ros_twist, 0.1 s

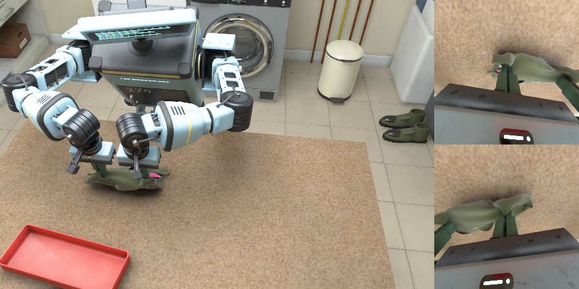R 545 -51 98, -15 0 -99, -1 -100 0, 3. L 545 81 98, -15 0 -99, 0 -100 0, 2. Base. Camera 1291 380 995, -71 -8 -70, -12 99 1

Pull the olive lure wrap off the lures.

right_twist: {linear: {x: 0.040, y: 0.000, z: -0.022}, angular: {x: -0.02, y: -0.04, z: 0.00}}
right_gripper: {position: 0.005}
left_twist: {linear: {x: 0.043, y: -0.002, z: -0.022}, angular: {x: -0.01, y: -0.04, z: -0.01}}
left_gripper: {position: 0.000}
cmd_vel: {linear: {x: 0.000, y: 0.000}, angular: {z: 0.00}}
